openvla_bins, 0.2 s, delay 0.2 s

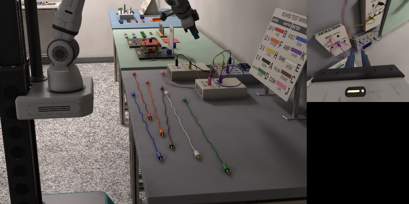R 181 -290 1890, 43 56 70, -6 -76 65, 20. Base. Camera 590, -1 -95 -32

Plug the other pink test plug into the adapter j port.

115 115 151 143 137 151 47 128 128 128
